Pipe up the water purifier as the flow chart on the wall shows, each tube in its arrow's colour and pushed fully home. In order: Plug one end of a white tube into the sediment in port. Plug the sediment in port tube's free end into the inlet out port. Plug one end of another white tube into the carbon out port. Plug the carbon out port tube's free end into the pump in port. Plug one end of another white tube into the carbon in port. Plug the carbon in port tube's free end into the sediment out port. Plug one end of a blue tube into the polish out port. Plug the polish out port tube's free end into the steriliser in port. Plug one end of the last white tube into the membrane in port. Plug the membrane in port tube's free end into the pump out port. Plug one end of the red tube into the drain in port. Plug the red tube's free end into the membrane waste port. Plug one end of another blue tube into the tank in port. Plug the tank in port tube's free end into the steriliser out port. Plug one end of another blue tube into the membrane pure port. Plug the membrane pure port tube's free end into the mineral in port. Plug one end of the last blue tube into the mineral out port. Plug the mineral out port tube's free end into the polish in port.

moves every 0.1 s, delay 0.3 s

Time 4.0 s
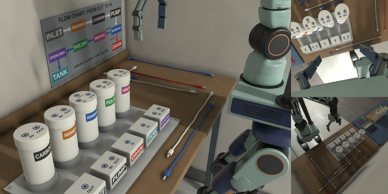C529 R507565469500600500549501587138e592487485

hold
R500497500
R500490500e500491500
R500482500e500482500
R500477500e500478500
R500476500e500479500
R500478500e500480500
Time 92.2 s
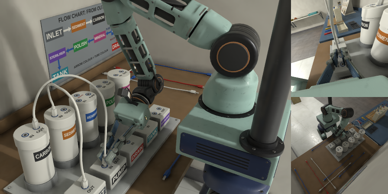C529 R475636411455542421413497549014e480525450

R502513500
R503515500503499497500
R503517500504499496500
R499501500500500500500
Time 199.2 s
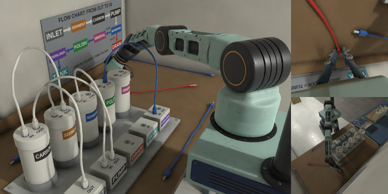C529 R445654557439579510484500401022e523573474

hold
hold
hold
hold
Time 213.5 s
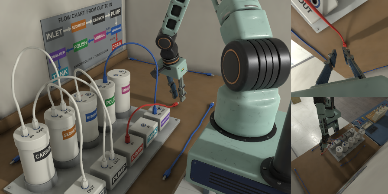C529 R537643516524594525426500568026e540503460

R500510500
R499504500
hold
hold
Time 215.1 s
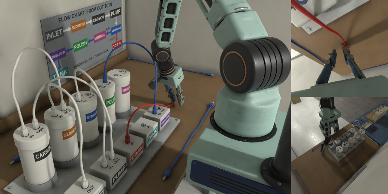C529 R536649519529589535422500563026e529508460

R489501509495492504500
R491501508495492504500
R493500505
R497500502
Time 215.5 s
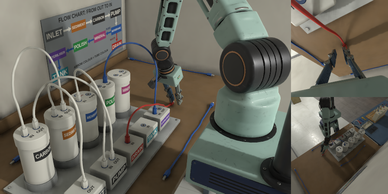C529 R533649521525590534419500559026e531508461

hold
hold
hold
hold
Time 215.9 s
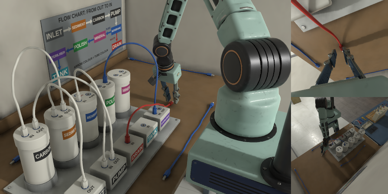C529 R531650523520593532415500553026e537509464

hold
hold
hold
hold
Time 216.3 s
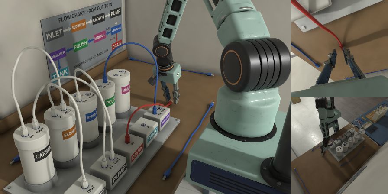C529 R531650523520593532415500553026e537509464

hold
hold
hold
hold
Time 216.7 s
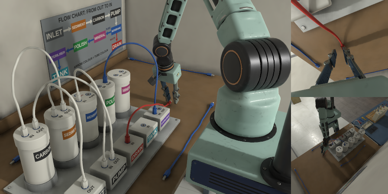C529 R531650523520593532415500553026e537509464

R496501501503498498496
R493502502505496497500
R490502502506495496500
R492502502506495496500
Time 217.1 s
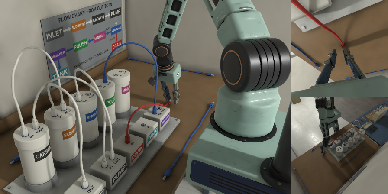C529 R531650523520593532415500553026e537509464

R494507501
R498511500501499499500
R501511501
R501509500
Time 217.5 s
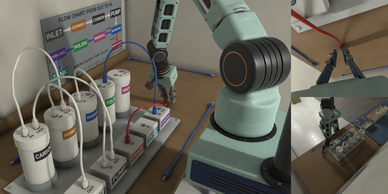C529 R528650524522589540412500548022e525510460

hold
R500502500500500500478
hold
hold
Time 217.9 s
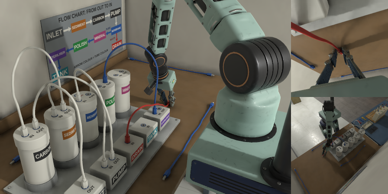C529 R527655524522588542411500547022e522514461

R501502499
hold
hold
hold
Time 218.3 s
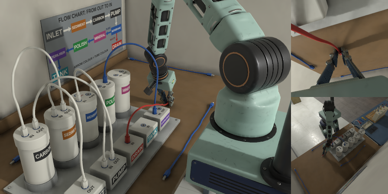C529 R526655525522588542411500547015e521514460

hold
R502493496
R503485492
R503483488496500502500
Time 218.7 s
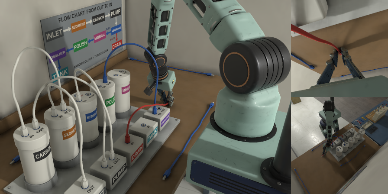C529 R526655525522588543411500546014e521514460

R504487484492500503500
R505488483489500505500
R505488482487501507500
R506486481485501508500
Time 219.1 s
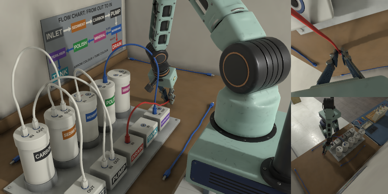C529 R527651522522588542411500546014e524509458

R506483479483500509500
R506480477481500510500
R506477475478501511500
R506474472474501513500
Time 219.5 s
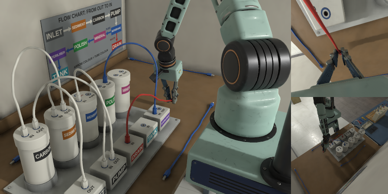C529 R530645513514596523412501547014e546502461

R505471470472500515500
R503469469471501516500
R501467470471501515500
R499465470471500515500
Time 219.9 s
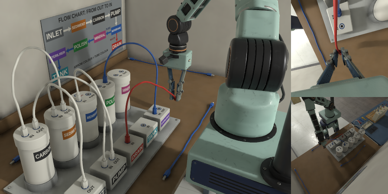C529 R532636504501600497412502547014e573503461

R496462470471500514500
R491457469473498513500
R484454470477496510500
R474450471485494506500
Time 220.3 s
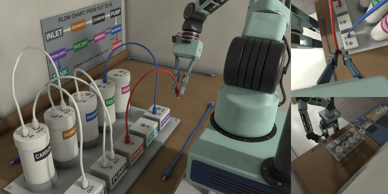C529 R533623491480589458412502547014e589511462

R464448474493492502500
R454452478498490499500e471483500
R446461484499489499500
R439471489499489499500
